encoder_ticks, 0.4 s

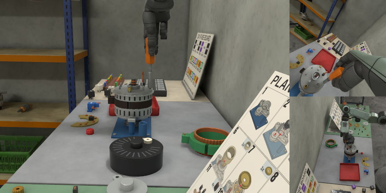R joints 31 38 67 38 -104 -84, 651 -206 257, 1 -1 -100, 47 88 0, 22, tips 20 35 149, 31 78 150, 8 74 149, -13 50 70. Torso joints 817. Base. Camera 238 -950 323, 45 86 -25, 89 -46 2
2404,2480,2811,2481,870,1094,22,20,35,149,31,78,150,8,74,149,-13,50,70,817,0,0,2048

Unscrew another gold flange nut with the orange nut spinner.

2407,2429,2902,2468,922,1239,35,20,29,149,31,84,150,8,82,150,-13,48,76,817,0,0,2048
